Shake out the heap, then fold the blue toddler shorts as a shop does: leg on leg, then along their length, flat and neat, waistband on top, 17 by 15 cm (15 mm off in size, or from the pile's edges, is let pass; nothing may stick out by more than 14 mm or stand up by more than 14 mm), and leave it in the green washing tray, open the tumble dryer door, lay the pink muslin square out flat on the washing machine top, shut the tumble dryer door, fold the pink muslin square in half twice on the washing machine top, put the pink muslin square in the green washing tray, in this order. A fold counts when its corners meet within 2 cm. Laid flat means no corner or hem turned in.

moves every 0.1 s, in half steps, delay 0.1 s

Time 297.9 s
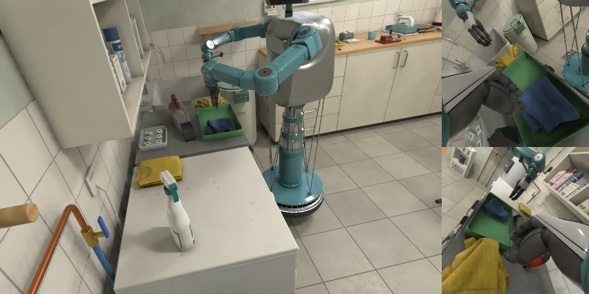C532 R467636653498599483487483402026t516526624i521567625m504566625e517586735 L478640574502599486516486402010t516468624i521443625m504442625e535594514

R510528438500486500500t500504500i500496500m500495500e466514460 L500500486504500501500t500496500i500505500m500504500
R510528438500486500500t499504500i500496500m500495500e466512458 L502500486506500501500t500496500m500504500
R508528438500486502500t499504500i500496500m500495500 L502500486506500501500t499496500m500504500
R508530438500488502500t500504500i500495500m500495500 L500502486504500501500t499496500
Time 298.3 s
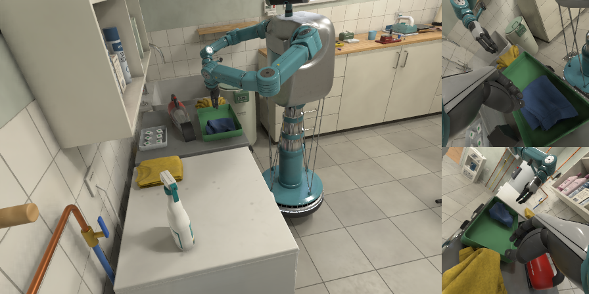C532 R469642640500599483497483402016t515530624i521563625m504560625e510589726 L479640571502599490517490402000t516463624i521449625m504447625e538595512

R508530438498490500500t500504500i500495500m500495500 L500500486504500501500t500495500m500502500
R510530438498490500500t500504500i500495500m500495500 L500500486506500499500t500495500
R510530438500490500500t500504500i500495500m500495500 L500500486506500499500t501496499i500503499m500502500
R508532440500490500500t500504500i500495500m500496500 L500500486504500501500t501486495i499510496m500505498
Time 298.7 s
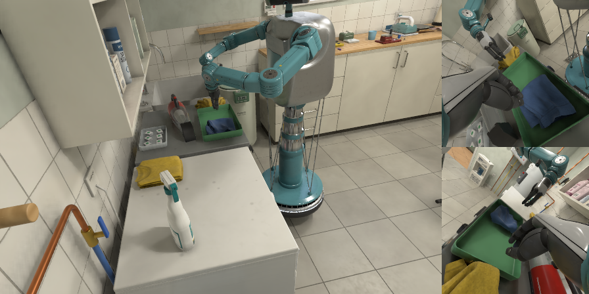C532 R471648627501598483505482402005t515535624i521557625m504554626e505594716 L478640568501600494516494402000t515460625i521448626m504449625e539595511

R508534440500490500500t500505500i500495500 L500500486504500501500t501493497i499506498m500502499
R508536442500490502500t500505500i500496500e483518446 L502500486506500501500t500497499i500503499
R509540446500490502500t500505500e487518445 L502500482506498501500i500503499e513496488
R506548455500490500500t500503499i499497499m500498499e495526450 L503500477508500501500t501498499i500503499
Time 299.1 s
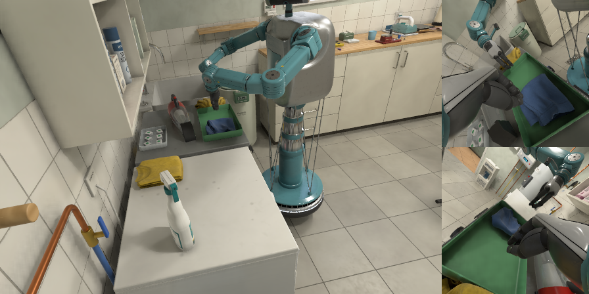C532 R473655615502599483512483402000t515540625i522552626m504551626e501598705 L479640565500600498517498401000t515459624i521449626m504451625e542595508

R505556465500492500500t501513495i499490496m500495498e500532456 L502500471510500503500
R505556477t503524489i498483492m500492495e505532465 L502502469510500503500
R502550486t502517493i499487495m500495497e507528475 L500500470510500503500
R501538492t502508497i499493497m500499499e508520483 L501500476508500501500
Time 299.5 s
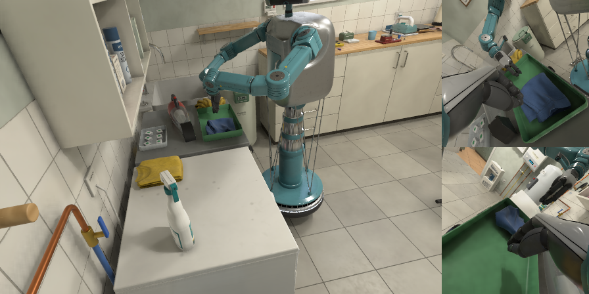C532 R474666608503599483517483403000t514544623i521550625m504548624e502605697 L479640560499600505517505402000t515459624i521449625m504451624e546596505

R501530496t501500500i500498500m501501501e505516489 L502502484506500499500
R500514498e503508494 L501498490
Rt500500499i499498499e500502498
Rt500501499
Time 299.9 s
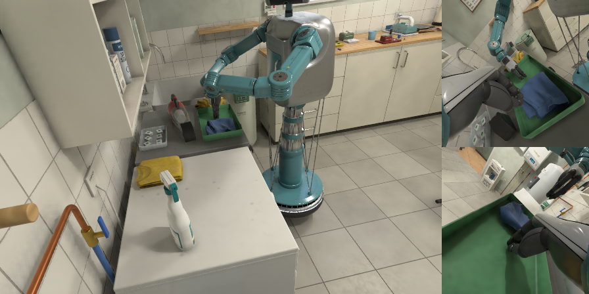C532 R474672607503599483517483403000t515542624i522550626m504549625e503607695 L479640557499600508517509402000t515459624i521449625m504451624e547596505

hold
hold
R500502500
R500504500i501501500
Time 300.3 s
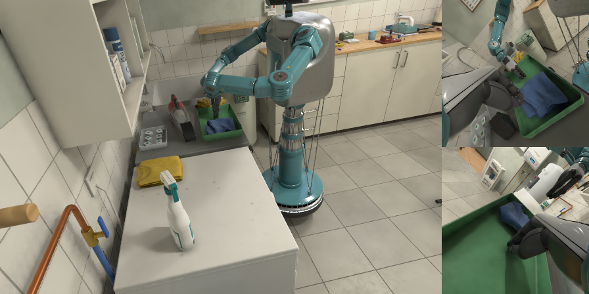C532 R474672607503599483517483403000t514539624i521548625m505549625e503607695 L479640557499600508517508402000t515459624i521449625m504451624e547596505

R500506498
R500504498i501502500
R500504498i500502500
R500506500
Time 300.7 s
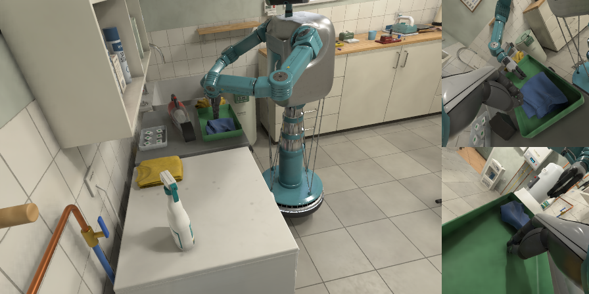C532 R474673607503599483516483403000t514539624i522548625m505549625e503607694 L479640557499600508517508402000t515459624i521449625m504451624e547596505

R502506500
R502508500t501508497i500499499m500498499
Rt502519492i499491495m500494497
Rt504529485i499484491m500491495
Rt504528485m501491495
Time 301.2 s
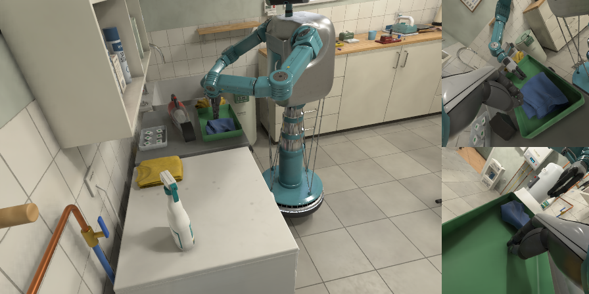C532 R474673607503599483516483403000t513542623i522547624m504548624e503608694 L479640557499600508517508402000t515459624i521449625m504451624e547596505

Rt503520490i499491494m501494497
Rt505519491i501488494
Rt505525487i500482491m499490495
R500504500i495487493m500490494
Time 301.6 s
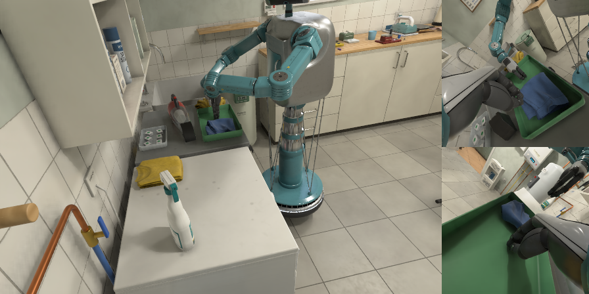C532 R474673607503599483516483403000t514547621i524545623m504549625e503608694 L479640557499600508517508402000t515459624i521449625m504451624e547596505

R500506500
R499508496i498487493
R501508492t506522489i499486493m503491495
R502508488
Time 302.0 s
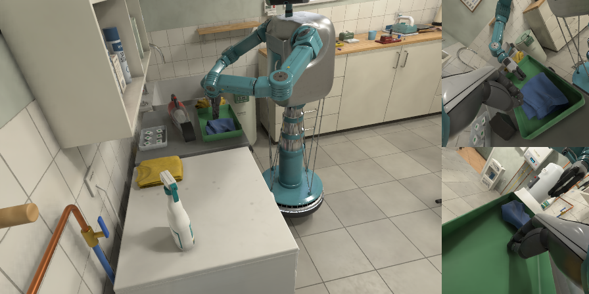C532 R474673606502599483516483403000t512548620i521544623m502549624e503608693 L479639557499600508517508402000t515459624i521449625m504451624e547596505

R506508483t505516493i499491495m502493497
R507508479t503509496i501496498m499495498
R507510477t502501499i502501501m498498500
R505510477t501494501i502505502m499501501
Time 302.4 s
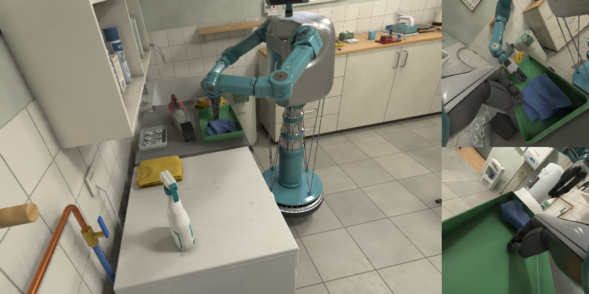C532 R475673603502598483516483403000t513548621i522545623m504550624e503608690 L479639557499600508517508402000t515459624i521449625m504451624e547596505

R505508477t500494501i501504502
R507508475i501504501
R507508475m499503502
R505508479i502504501
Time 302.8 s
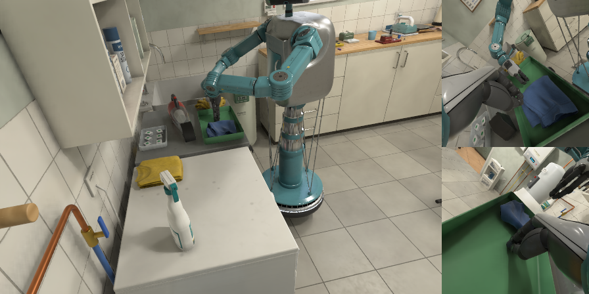C532 R476673598502598483516483403000t513545621i523547624m503549624e502609686 L479640557499600508517508402000t515459624i521449625m504451624e547596505

R504508485t500496501i502505502
R503508490m499504503
R503508492
Rt499496500
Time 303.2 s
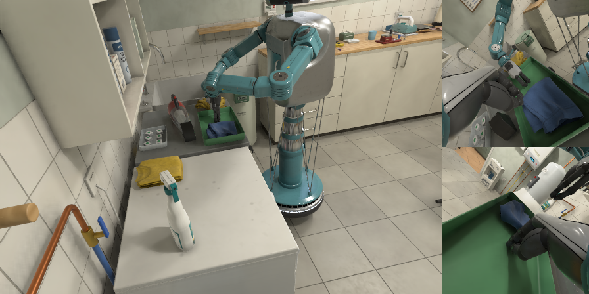C532 R476673595502599483516483403000t513544621i524549625m503548624e502609684 L479639557499600508517508402000t515459624i521449625m504451624e547596505

Rt499497500
hold
hold
R500500500i499500500
R502498500
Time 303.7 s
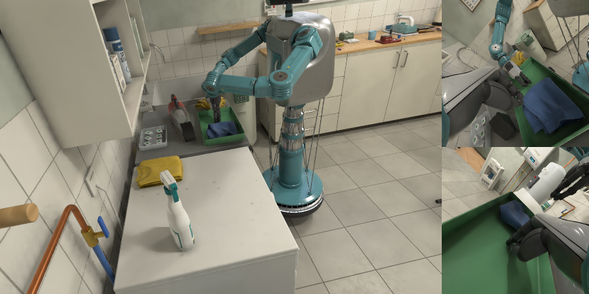C532 R476673594502599483516483403000t513542620i524550626m503548624e502609684 L479639557499600508517508402000t515459624i521449625m504451624e547596505

R502492500i499499500
R502488500t501510497i498492497m500498499
R500490500t503522491i497484492m501492495
R500496500t504527487i497482490m502490493
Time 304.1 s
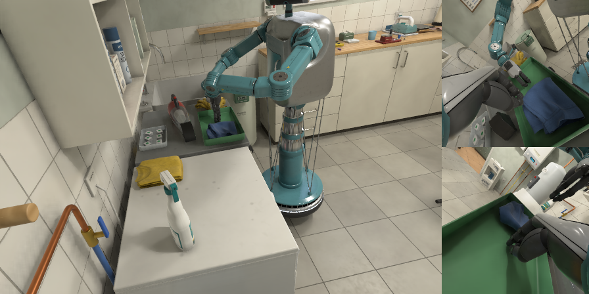C532 R476672594503599483516483403000t512544620i523548625m502551626e502608684 L479640557499600508517508402000t515459624i521449625m504451624e547596505

Rt504517492i499488493m501494496
Rt504508496i503494497m502496498
Rt504500500i505501501m502498500
R500496500t503494502i505505503m502500501
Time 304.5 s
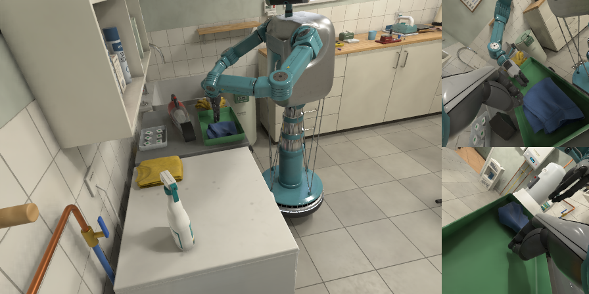C532 R476671594503599483517483403000t510547619i520546623m502552625e502608685 L479639557499600508517508402000t515459624i521449625m504451624e547596505

R500490500498500500500i502504502 L500502498
R498482498t500495501 L499502494
R497474496498500498500 L500504488
R495466493496500499500t502510496i499493497m500495497 L502504484
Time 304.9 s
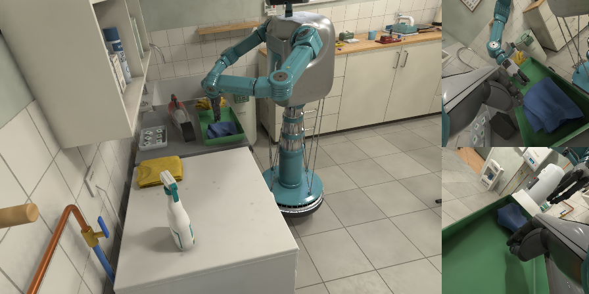C532 R476669594503598482517482403000t512542621i523550626m503552626e501607685 L479640556499600508517508402000t515459624i521449625m504451624e547596505

R492462487494500499500t504522491i497485493m501491495 L501506480
R489468477494500499500t504527488i497482491m501490494 L501506480
R487480465496500499500t503517493i499488494m501493496 L502506482
R488490457496500499500t505509496i505494498m502495498 L502504486
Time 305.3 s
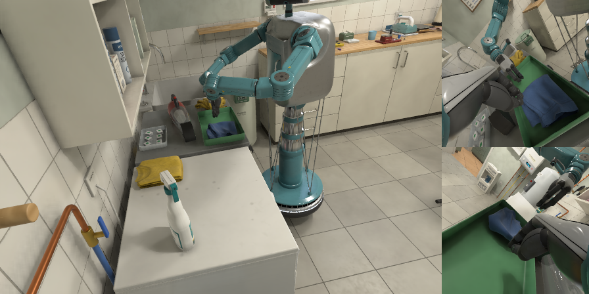C532 R474662590504598478516478404000t509546620i518546624m501551625e500605682 L479641552499600508517508402000t515459624i521449625m504451624e549596504

R488494455t504501499i505501501m502498499 L500504488
R488496455498500500500t503495501i506504502m502500500 L501502490
R488496455498500500500t501494501 L499502492
R488498455496500501500 L501502490
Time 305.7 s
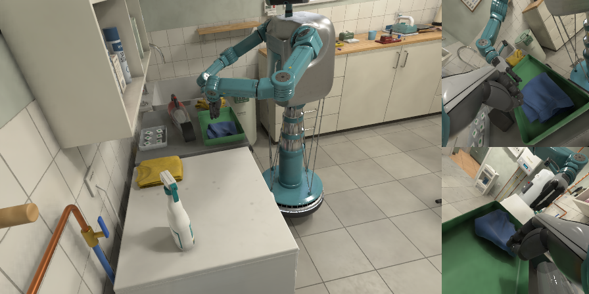C532 R472660581504597477516476404000t512544620i523548625m503552626e501605671 L480642549499600508517508402000t515459624i521449625m504451624e549596503

R488498453496500501500t500497501 L500504488
R490508459t501510497i498493497m500495498e510492440 L502504484
R492524469498500500500t503522491i497485492m501491495e514492442 L501506480
R493534481t504527487i497483491m501490494e517498447 L501506480
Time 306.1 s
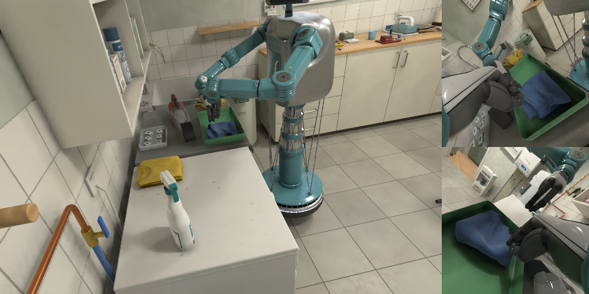C532 R470661572505597475517474405000t512544620i523547625m503550625e504604659 L480642546499600508517508402000t515459624i521449625m504451624e550596503

R496536488t505524488i499483491m502488494 L502504484502500500500
R497532494t508524489 L501504490
R499524496 L501504492
R500516498
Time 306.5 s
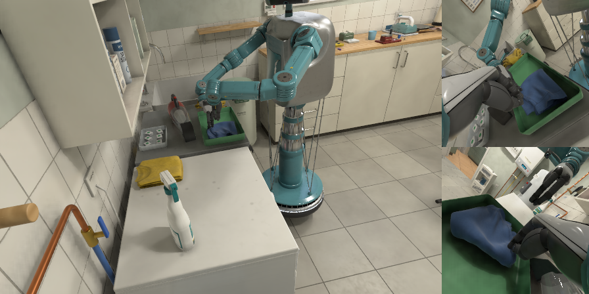C532 R469668570505596474516473405000t510547620i519544623m503551626e508604650 L480643543499600509517509402000t515459624i521449625m504451624e551596503

Rt507523489 L500500498
R500502500
Rt508523489 Li500502499
Ri499484491m501486492
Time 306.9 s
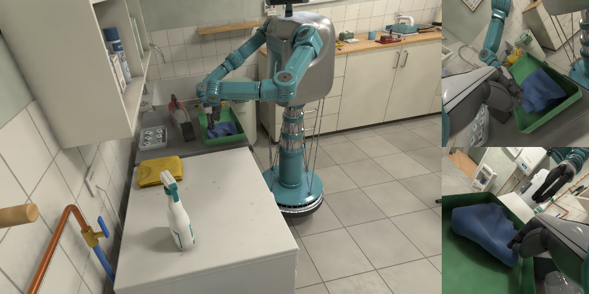C532 R469669569505596474517474405000t510548621i520545623m504552627e508604649 L480643543499600509517509402000t515459624i521449625m504451624e551596502

Rt508523488
R500504500
R500506500i498485492
R500506500
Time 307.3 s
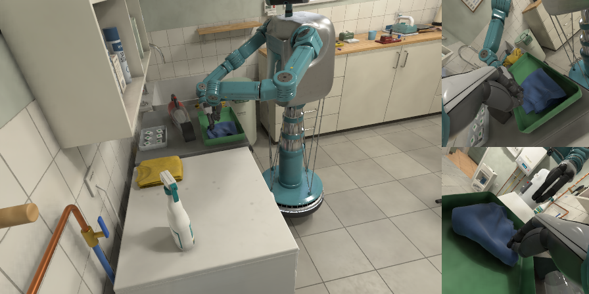C532 R469670570505596474516474405000t512548621i521545623m510553628e509604648 L480643543499600509517509402000t515459624i522449625m504451624e551596502

R500506500
hold
R500504500
R500506500
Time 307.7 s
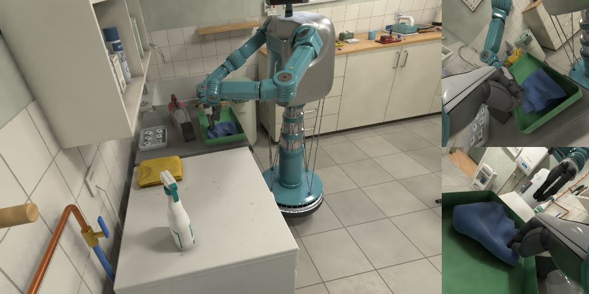C532 R469671570504596474516474405000t512548621i521545624m509553628e510604645 L480643543499600509517509402000t515459624i522449625m504451624e551596503

R502506500
hold
R502506502
Lt501496499i499503499
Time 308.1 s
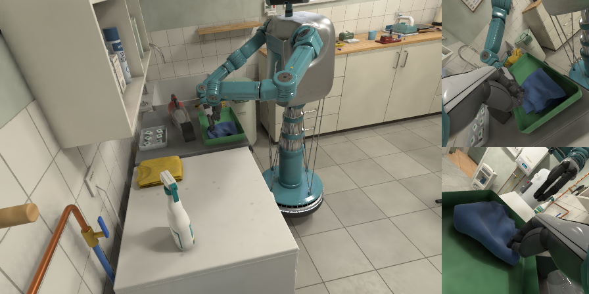C532 R469671570504596474516473405000t512548621i521545623m509553627e511603644 L480643543499600509517509402000t515459624i521449625m504451624e551596503

hold
R502506500
hold
Lt500497499i500503499
R502506502
hold
L500504500
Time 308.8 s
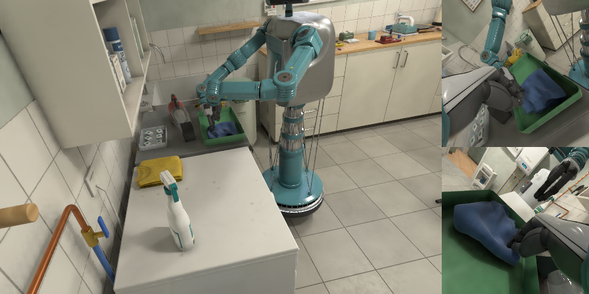C532 R469671569504596474516473405000t512548621i521545623m509553627e511603643 L480643543499600509517509402000t515459624i521449625m504451624e551596503

L500508502499500496500
L499516504499500492500
L497522508499500490500
L499530510500500486500
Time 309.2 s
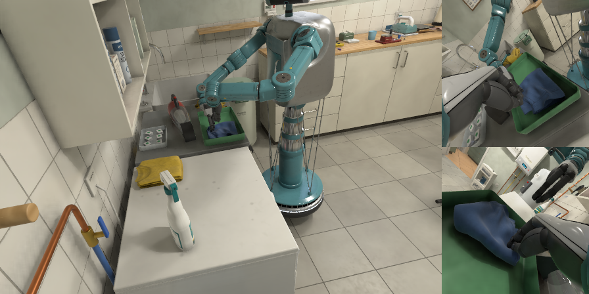C532 R469672569504596474516473405000t512548621i521545623m509553627e511603643 L480646544503600509517508402000t515459624i521449625m504451624e549597504

L499536510500502482500
L497540510499502480500
L497540510499500480500
L499540508497500480500
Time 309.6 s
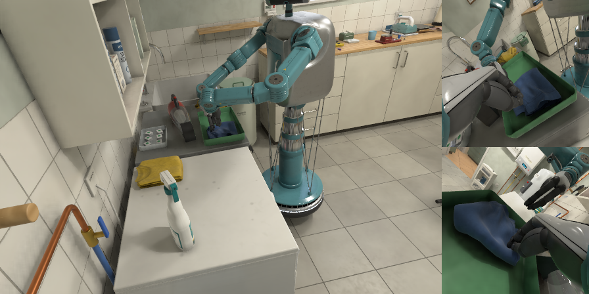C532 R469672569504596474516473405000t512548621i521545623m509553627e511603643 L480654546517598509518506402000t515459624i521449625m504451624e542600511

L501542506498502482500
L501542504498502486500
L500540502498500488500
L502538502497500490500
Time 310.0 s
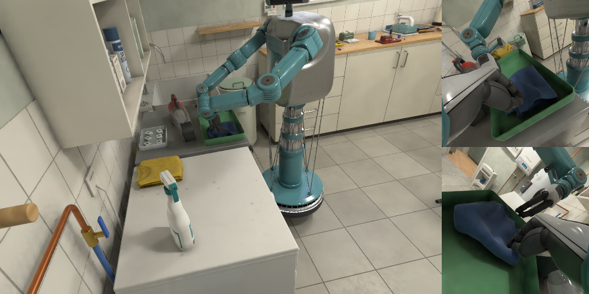C532 R469671569504596474516473405000t512548621i521545623m509553627e511603643 L481663547528596507517503402000t515459624i521449625m504451624e537603518

L502536502497500492500
L500530502499500494500
L500522502499502494500
L500512500i500504499m500501500
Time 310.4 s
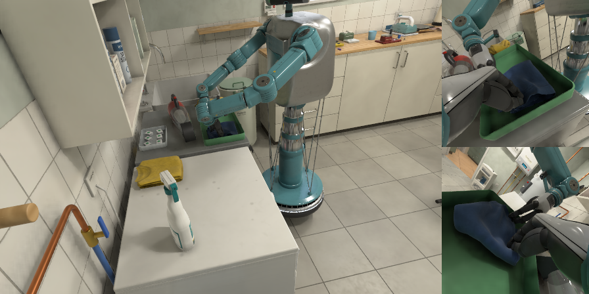C532 R469671569504596474516473405000t512548621i521545623m509553627e511603643 L482669547533594506517501401000t515459624i521449625m504451624e533605523

Lt502486495i499511496m501504498
Lt503475489i498519492m501508496
Lt504469485i497522489m501510495
Lt505471485i497521489
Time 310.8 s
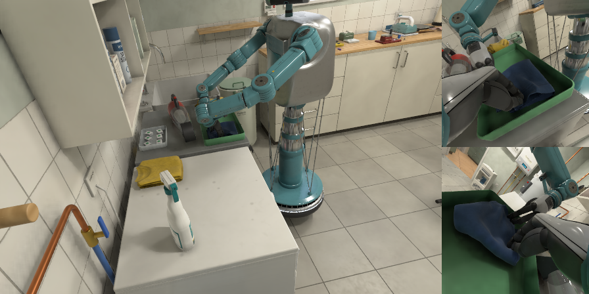C532 R469671569504596474516473405000t512548621i521545623m509553627e511603643 L482669547533594506516500401000t514457623i521451625m505452624e533605524

hold
L500502500
L500504500
L500506500
hold
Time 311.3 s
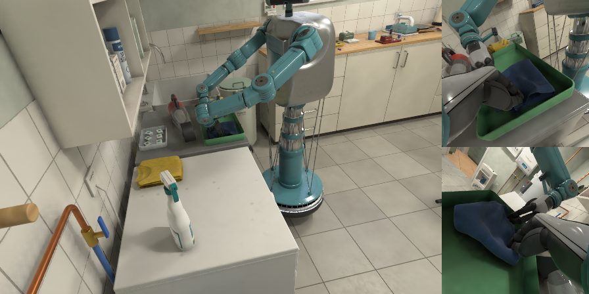C532 R469671569504596474516473405000t512548621i521545623m509553627e511603643 L482670547533594506516500401000t514456623i521451625m505452625e533605524

L500504500
L500506500
hold
L498504500
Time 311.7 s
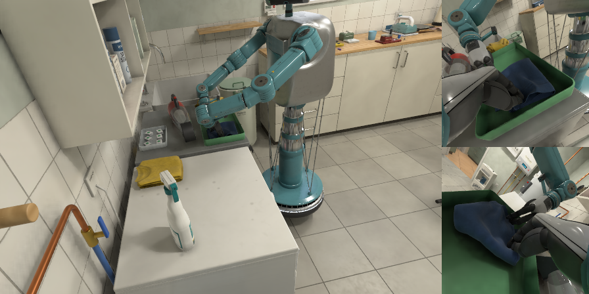C532 R469671569504596474516473405000t512548621i521545623m509553627e511603643 L482671548533594506516500401000t514456623i521451625m505452625e533605525

hold
L500504500
L500506498
hold
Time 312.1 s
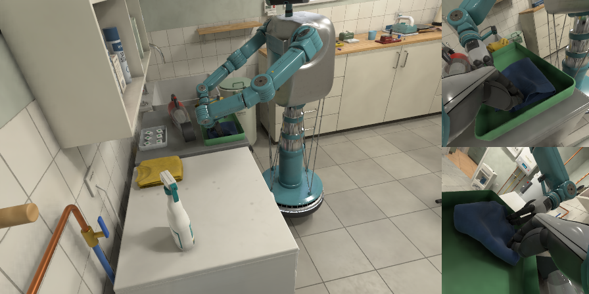C532 R469671569504596474516473405000t512548621i521545623m509553627e511603643 L482671548533594506516500401000t514456623i521451625m505453624e532605525

hold
L500506500
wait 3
R498498500e494504513
R498494502e486508528 L500506498
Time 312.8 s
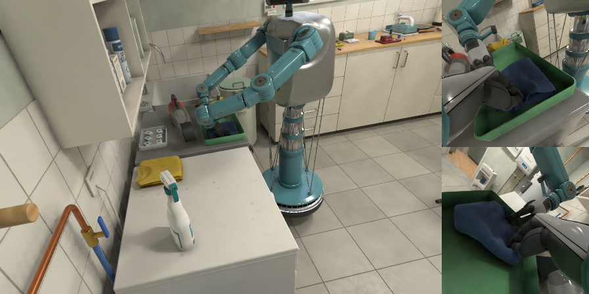C532 R469671569504596474516473405000t512548621i521545623m509553627e511603644 L482671548533594506516500401000t514456623i521451625m505453624e532605525

R496486503
R499478504
R501468504502500500500
R505466503
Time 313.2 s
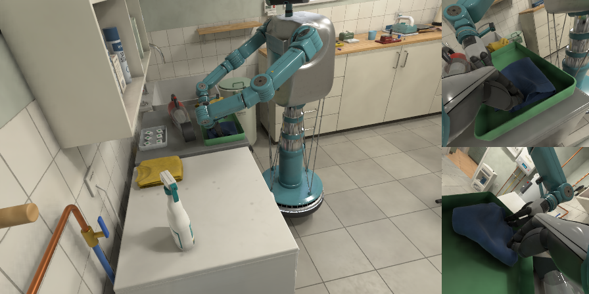C532 R469668570504597474516474405000t512548621i521545624m509553627e506604653 L482671548533594506516500401000t514456623i521451625m505453624e532605526

R515468504501500504500
R523474505499500508500
R531480506497500508500
R533486506497500506500
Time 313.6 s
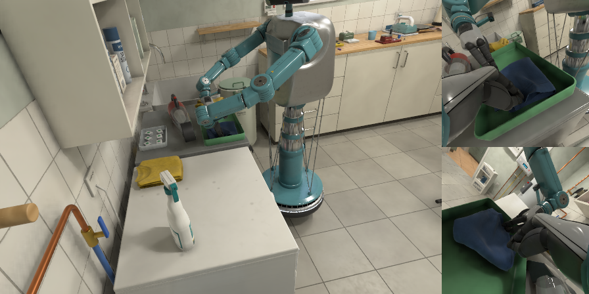C532 R472661571500597475517475405000t512548621i521545624m509553627e502603665 L482671548533594506516500401000t514456623i521451625m505453624e532605526

R533490506499500504500m496486491
R529492504499500504500 L502506498
R521494503t506516492i499489494m497489493
R514498502t505508496i500495497m498492495
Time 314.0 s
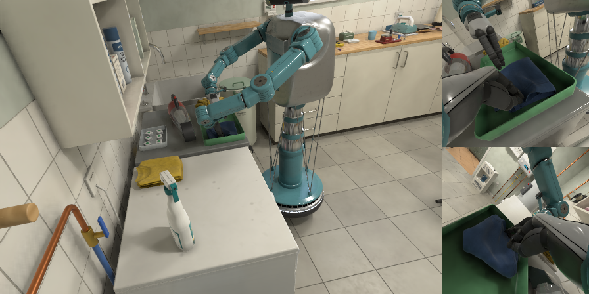C532 R479659572497596474518475405000t511549621i521544623m506553627e500602671 L482671548533594506516500401000t514456623i521451625m505453624e532605526

R508500501t505501499i501500500m499495497
Rt504494502i503504502m499497499
hold
Rt503495501
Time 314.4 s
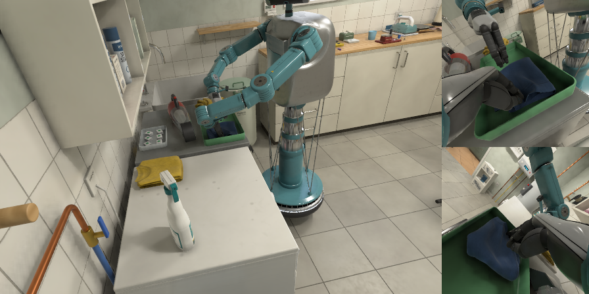C532 R480659572497596473518474405000t512547621i522547624m504553627e500602672 L482671548533594506516500401000t514456623i521451625m505453624e532605526

hold
R501500496500500502500m500498499
R505500491t502497501i501502501
R512498486
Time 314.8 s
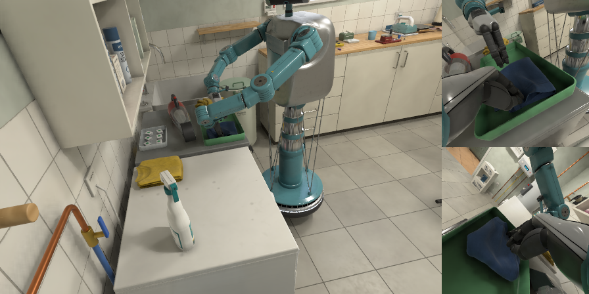C532 R481659572496596474518475405000t512545621i523548625m504552627e500602672 L482671548533594506516500401000t514456623i521451625m505453624e532605526

R517498479498498502500
R523498475496498503500m500498499
R526498470496500503500
R528498466496500503500
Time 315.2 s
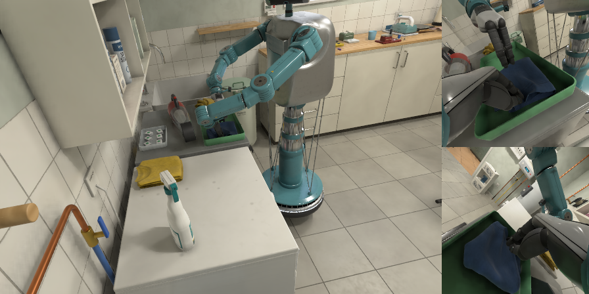C532 R485659567495596472519473406000t513544621i523549625m503552626e500602669 L482671548533594506516500401000t514456623i521451625m505453624e532605526

R529500464496500503500e501492478
R527500464494500503500t502499501m501498499e503492475
R525500464495498505500e505496475
R521502463e512508472 L502508500
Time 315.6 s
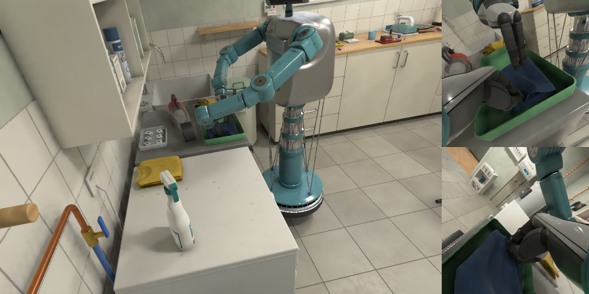C532 R491658559492595468520470407000t513544621i523549625m504551626e501601664 L482671548533594506516500401000t514456623i521451625m505453624e532605526

R519506459498500502500e518518467
R512510458e523522463 L502506498
R511518460e525520460
R508526469i499499500m500498499e525518464
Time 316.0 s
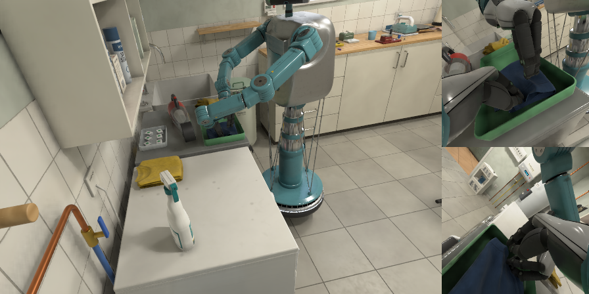C532 R494660551492594468521470407000t513544622i523549625m504551626e505605656 L482672548533594506516500401000t514456623i521451625m505454624e532605525

R505536477e526522470
R502538486e525524478
R501538494e522522485
R500530498t502505499i499496499m501494498e517518490
